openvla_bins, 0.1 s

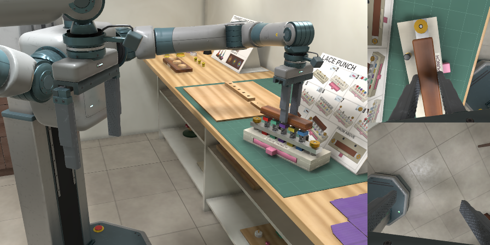R -163 40 704, 0 92 39, -35 37 -86, 128. L 330 -18 1206, -1 92 39, -81 23 -55, 35. Base. Camera 1382, 0 -92 -39

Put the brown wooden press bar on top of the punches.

128 128 128 128 128 128 255 128 129 128 128 128 128 0 128 128 128
